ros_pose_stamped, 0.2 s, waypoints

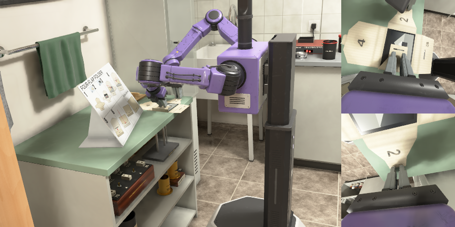R 465 -194 17, -2 -28 -96, 100 -7 0, 11. L 476 -14 30, -2 -59 -81, -100 4 -1, 15. Base. Camera -294 1541 626, 40 -85 -35, -91 -40 -8
right_pose: {position: {x: 0.4646, y: -0.1942, z: 0.0175}, orientation: {x: 0.723, y: 0.677, z: -0.104, w: 0.095}}
right_gripper: {position: 0.0110}
left_pose: {position: {x: 0.4758, y: -0.0145, z: 0.0299}, orientation: {x: 0.655, y: -0.688, z: 0.220, w: 0.221}}
left_gripper: {position: 0.0154}
base: {forward: 0.0000, left: 0.0000, turn_left: 0.000}

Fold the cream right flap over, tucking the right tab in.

right_pose: {position: {x: 0.4658, y: -0.1973, z: 0.0239}, orientation: {x: 0.725, y: 0.675, z: -0.100, w: 0.093}}
left_pose: {position: {x: 0.4765, y: -0.0145, z: 0.0241}, orientation: {x: 0.656, y: -0.688, z: 0.217, w: 0.220}}
